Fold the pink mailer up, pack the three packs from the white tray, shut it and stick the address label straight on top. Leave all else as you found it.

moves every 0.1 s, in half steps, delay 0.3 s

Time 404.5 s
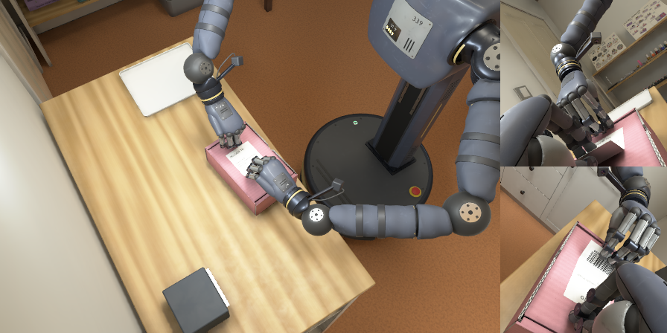C562 R485753414502600497561497421000t512544623i522547625m504553625r488551621l473553610e492675500 L502751391452569554546572448001t514464624i521449624m505448625r487450622l472449610e610718345

R526510469t504509497i499498499
hold
R503500497t504509498i499498499 Lm500498501
Rt503502499i500502500m500501500
Rt503502499 Lm500496502
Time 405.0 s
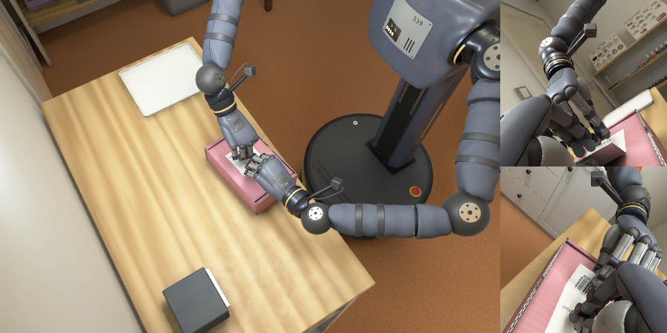C562 R494752404502600497561497421000t512544624i522547625m504552625r488551621l473553610e494673492 L502750391452569554546572448007t514468623i521446624m505446624r487447622l472445610e610718345

hold
Rt502503499
Rt502504499 Lm500495502
Rm500501500 Lt500499500m500494503
R501506498i501502500
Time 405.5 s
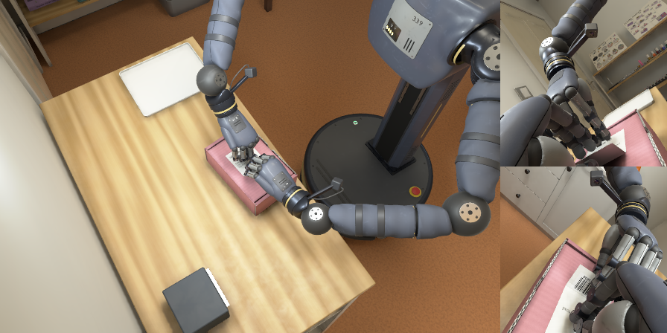C562 R494752404502600497561496421000t512542624i521548625m504552625r488551621l473553610e494673492 L502750391452569554546572448006t514468623i521446624m505447623r487447622l472445610e610718345

R499514497
R499520497t502503499 Lm501494502
R500522496 Lm501493502
R501518496t501504498m499500500 Lt499500500
Rt502508497i500500499m500499500 Lt500501500i500497501m500489503r500497500l500498500
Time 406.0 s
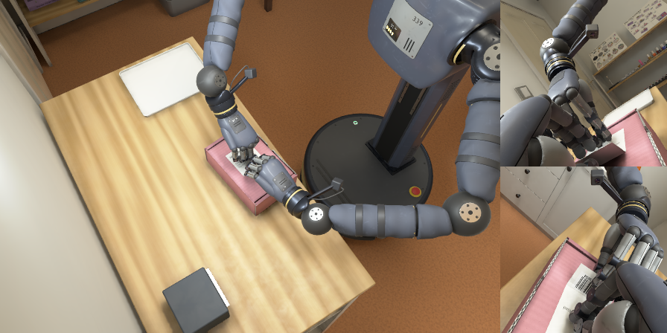C562 R494753403502600497561496421000t512543624i522548625m504552625r488551621l473553610e494674492 L502750391452569554547572448006t514467623i521446624m505446624r487447622l472445610e610718345

R501518496t502510496i500499499m500499499 L501500498t501502500i500494501m500486503r500491500l500494500
L504500495t501503500i500494501m500485503
Ri500499499 L505498491m499486502l500493500
Rt502510497 L508498490t502501500i500498500m499488502
Ri499498499 L509496488m499490502
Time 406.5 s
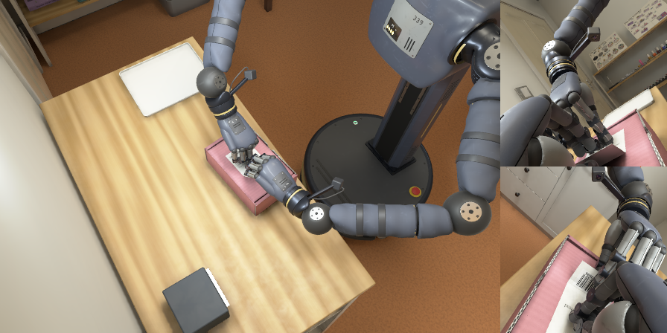C562 R493754403502600496561496421000t513543623i522547625m504551625r488551621l473553610e494675491 L502750391452569554547572448011t513469624i521443625m505443625r487444622l472443610e610718345

Rt503509498 L509496488
L509496486m499496502
L508498484m500499501
Ri499497498 L504500489t500497500m500505499
Rt504509497i498496498 L500502496t500496500m501508498
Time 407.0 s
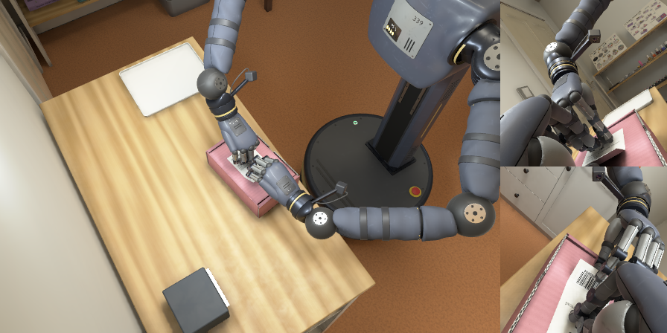C562 R494754402502600496561495421000t512546622i522548625m504553624r488551621l473553610e494676491 L504750388452569554546572448022t515473624i521439625m504432626r487438622l472436610e612718344

hold
Lm500504499
L499502497
L504502489
L514500480t500503500i500496500m500497500r500497500l500496500
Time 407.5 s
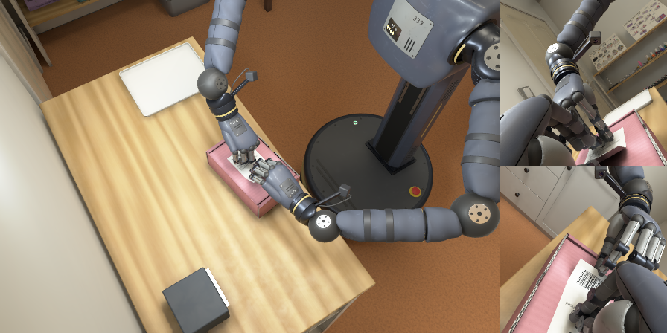C562 R494754402502600496561496421000t512546623i521548625m504554624r488551621l473553610e494675490 L506750387452569554546572448015t515468624i521439625m504437626r487438622l472436610e613717343

L528486465501498503500t500512500i500487500m500489500r500490500l500488500
L543468454503496503500t500503500i500496500m500497500r500497500l500497500
R501502498503498499500 L555466450504488501500t500509500i500492500m500492500r500492500l500492499
R506484489503496499500 L562472453501482498500t500513500i500488500m500487500r500488500l500487499
R517472478500496500500 L565476456499478497500t500516500i500484500m500484500r500484500l501486500
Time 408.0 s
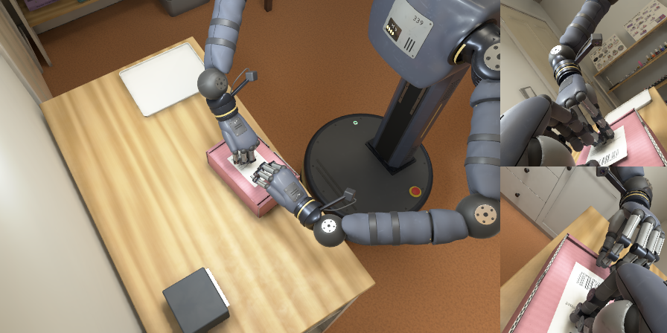C562 R494754402502600496561496421000t511546623i521548625m504554624r488551621l473553610e494675490 L509748382451569554546573449021t515471624i521435625m504435625r487434622l472432610e617716342

R526470469m500496499 L569476457499476497500
R532482465t505510497 L572478461497474497500l501497500
R531494462t505509497 L570480460497476497500l500498500
R528508465t505508498i500498499m500497499e508514473 L546488474499484497500
R523520472t505507498e505524476 L514496490
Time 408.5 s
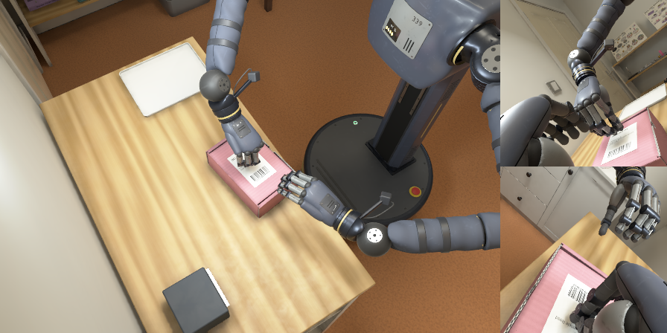C562 R497750398502600497563496422000t511545623i521547625m504554625r488551621l473553610e496673487 L526741369443569545555572458056t515489624i521417625m504417625r487417622l473415609e641708339

R513524483t505506499i500499500m501498499 L498500499
R504522495500500500500t504500500i501502501m501499500
R500518500t503500500
R502518501t503501499 L502500501
R501516503
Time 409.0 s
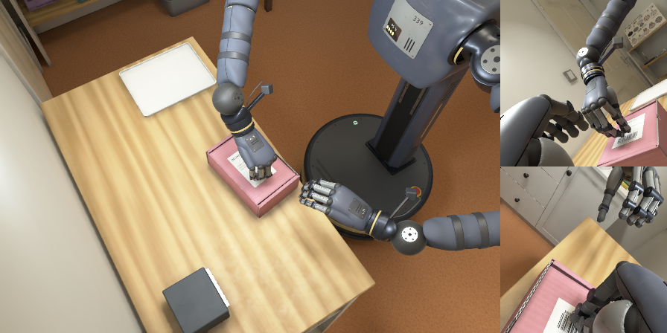C562 R504752390502600497563496422000t511545624i521548625m504553625r488551621l473553610e498676480 L536738363439571537561571464060t515491624i521416625m504416625r487416622l473413609e654702340

Rt503504498i500498499m500499499
Rt503509497i499496498m500498499
Rt503511497i499495498
Rt504511497i498495498m500497499
hold
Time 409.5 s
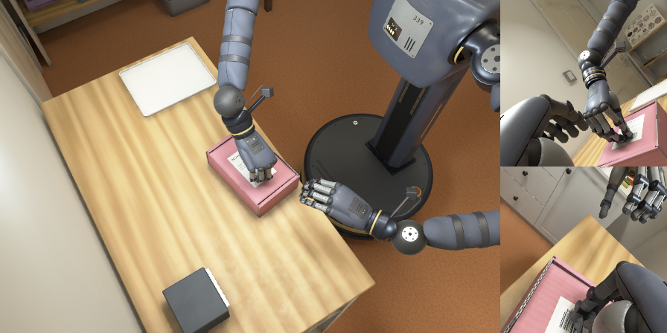C562 R504754390502600496563496422000t512544623i522549625m504553625r488551621l473553610e498677480 L536737364439571537561571464060t515491624i521416625m504416625r487416622l473413609e654702340

hold
R499502504
R495488507
R488482515
R481484523
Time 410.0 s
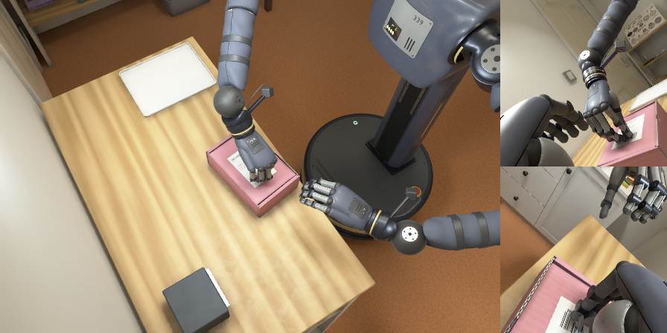C562 R504754390502600497563496422000t512546623i521550625m504554625r488551621l473553610e498677480 L536737364439571537561571464060t515491624i521416625m504416625r487416622l473413609e654702340

R477496528
R477506528
R485512518
R493514506
R499514502t504503499i500498499m500498499
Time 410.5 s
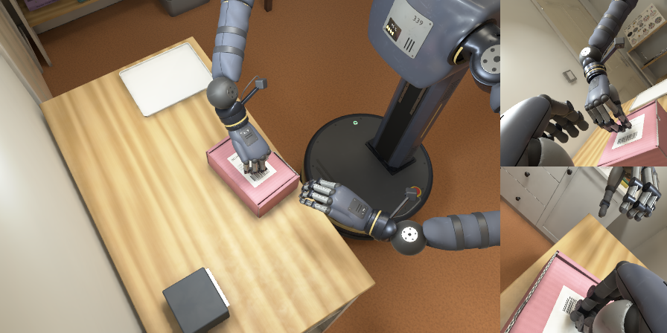C562 R500752395502600497563496422000t512546623i521550625m504554625r488551621l473553610e497675484 L536737363439571537561571464060t515491624i521416625m504416625r487416622l473413609e654702340

R502514501t503501500i501499500
R502512501m500499500
Rt503504499i500497499m500498500
Rt504509496i499494497m500497499
Rt504510497
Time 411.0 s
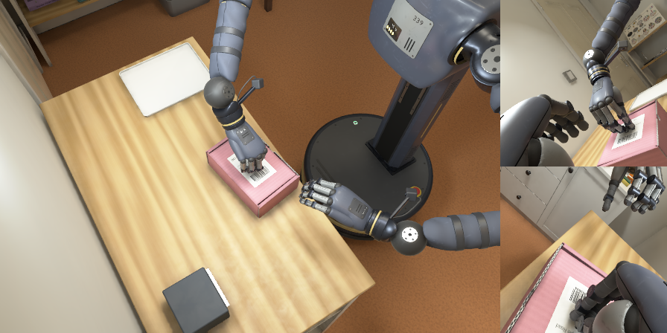C562 R499754397502600497563496422000t512546623i522550626m504554625r488551621l473553610e496677486 L536737363439571537561571464060t515491624i521416625m504416625r487416622l473413609e654702340

R499512502m501497499
R499512502t504509497
hold
hold
hold
hold
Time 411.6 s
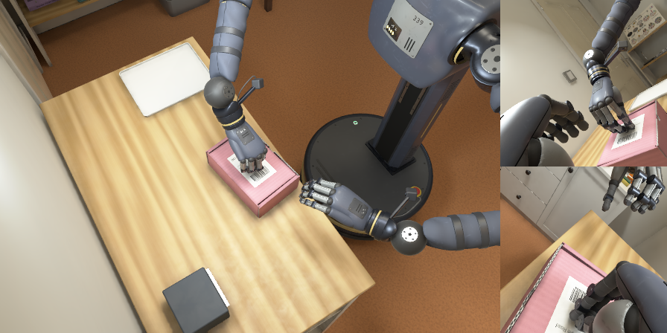C562 R499754396502600497563496422000t512547623i522550625m504554625r488551621l473553610e496677486 L536737363439571537561571464060t515491624i521416625m504416625r487416622l473413609e654702340

hold
R501498503t504513495i498492497m500496499
R499480504t505518492i498490496m500494498
R494436511499504497500t504505497i499500499m500502499r499508502l498507501
R485402529495508496500t503480502i501515501m500517501r499519502l497520502 L502498501
R466416564488518493500t504467503i500533501m500527500r500530500l500529500
R447452598480528490500t503463502i501528501m500522500r501522499l501524499
R435470612477532487500i499521499m500515499l501514498
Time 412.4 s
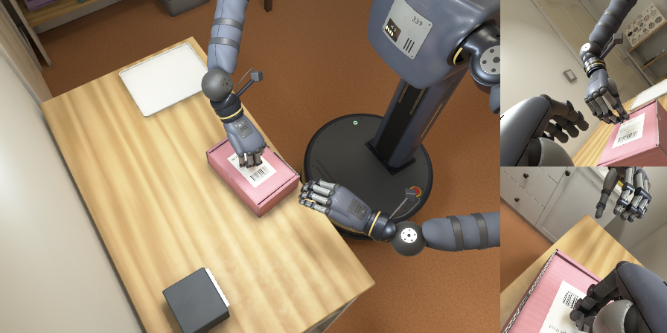C562 R498745398503600496561495421000t512548622i521551625m504556625r487555622l472557610e496673488 L536738363440571537561571464060t515491624i521416625m504416625r487416622l473413609e654702340

R436474615477532487500r500507499l501507499
R439472614477532487500
R445474603479528488500i500501500
R466486564488518493500
R488498521
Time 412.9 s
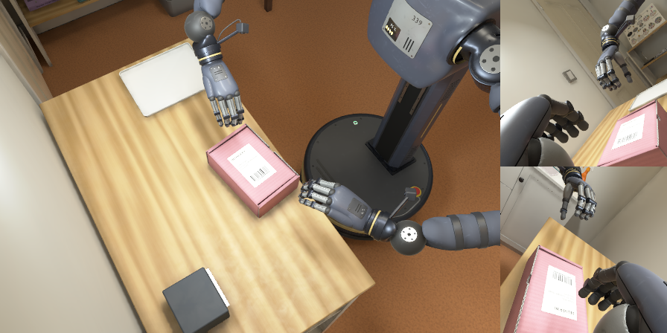C562 R483733424508597475537474411059t515510624i521584625m504583625r488583622l472586610e492670523 L535737363440571537561571464060t515491624i521416625m504416625r487416622l473413609e654702340

R499500497
R500500496
hold
hold
L500498504
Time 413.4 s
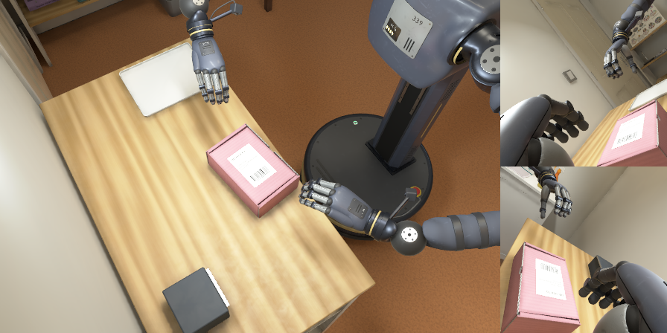C562 R476730435509594467526466410060t515509624i521584625m504584625r487585621l473587610e496674541 L536738363440571537561571464060t515491624i521416625m504416625r487416622l473413609e654702340

L500498504
hold
hold
hold
hold
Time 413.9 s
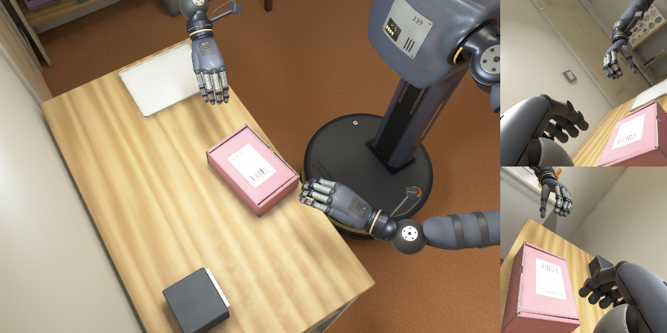C562 R476730435509594467526466410060t515509624i521584625m504584625r487585621l473587610e496674541 L536737364439571537561571464060t515491624i521416625m504416625r487416622l473413609e654702340

hold
hold
hold
hold
hold
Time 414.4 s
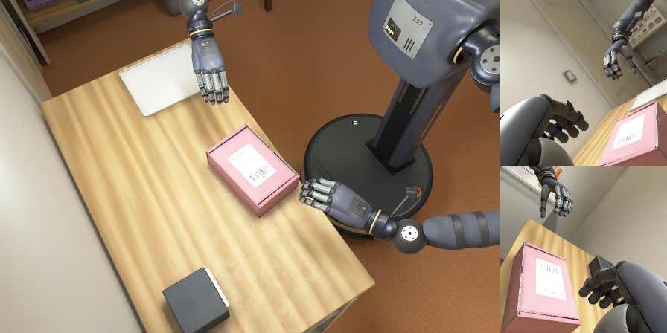C562 R476730435509594467526466410060t515509624i521584625m504584625r487585621l473587610e496673541 L536737364439571537561571464060t515491624i521416625m504416625r487416622l473413609e654702340

hold
hold
hold
hold
hold
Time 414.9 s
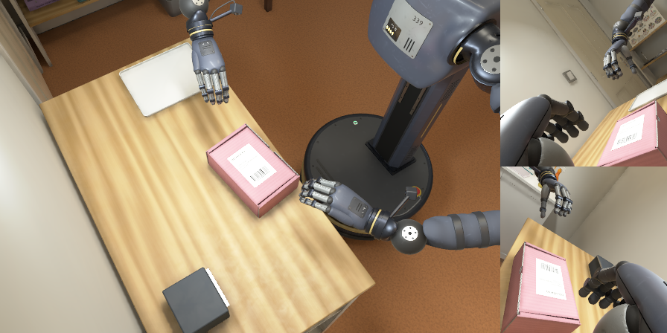C562 R476730435509594467526466410060t515509624i521584625m504584625r487585621l473587610e496673541 L536737364439571537561571464060t515491624i521416625m504416625r487416622l473413609e654702340

done
